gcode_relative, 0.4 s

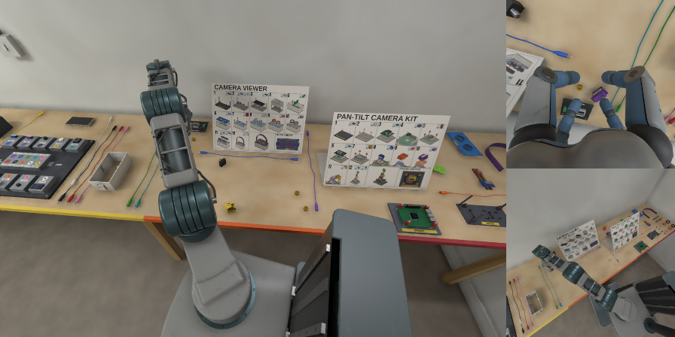R 471 -546 119, 0 0 -100, 95 -31 0, 57, tips 0 -38 157, 39 0 157, 0 38 157, -38 0 157. Base. Head -74 50. Camera -40 89 751, 17 -62 -77, -96 -27 0

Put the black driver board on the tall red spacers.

G91 G1 X0.0 Y0.0 Z0.0 A0.0 B0.0 C0.0 S57.3
M100 (base) 115.7 -9.0 -9.2
